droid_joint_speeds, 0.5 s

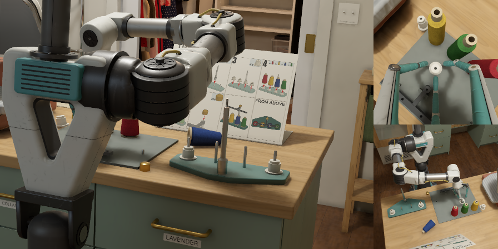R joints 107 6 -96 86 -93 69 -18, 553 212 960, 30 25 -92, 19 -96 -20, 47, tips 0 -30 199, 26 15 199, -26 15 199. Torso joints 297. Base. Camera -1018 -604 1414, 92 30 -25, 32 -94 6

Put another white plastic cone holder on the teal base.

[-0.04, 0.00, -0.03, 0.01, -0.05, -0.04, 0.02, 0.81, 0.000, 0.009, -0.002, -0.010, -0.005, -0.002, 0.010, -0.005, -0.002, 0.000, 0.000, 0.000, 0.000]
